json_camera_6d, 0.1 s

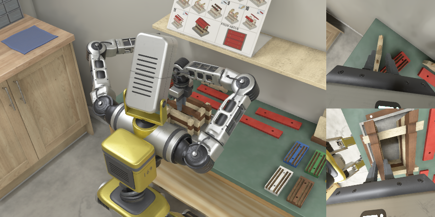R 80 -10 1595, 4 75 66, 62 -54 57, 17. L -7 -239 1920, 14 36 92, 96 17 -21, 28. Base. Camera 1198, -4 -75 -66
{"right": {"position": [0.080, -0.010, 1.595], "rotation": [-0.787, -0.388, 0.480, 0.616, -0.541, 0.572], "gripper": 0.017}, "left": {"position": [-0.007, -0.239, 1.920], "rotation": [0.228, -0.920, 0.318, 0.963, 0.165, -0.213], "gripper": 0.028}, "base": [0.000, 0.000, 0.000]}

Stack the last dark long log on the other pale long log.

{"right": {"position": [0.080, -0.010, 1.595], "rotation": [-0.787, -0.387, 0.480, 0.616, -0.541, 0.572], "gripper": 0.000}, "left": {"position": [-0.009, -0.240, 1.928], "rotation": [0.188, -0.926, 0.328, 0.972, 0.127, -0.199], "gripper": 0.028}, "base": [0.000, 0.000, 0.000]}
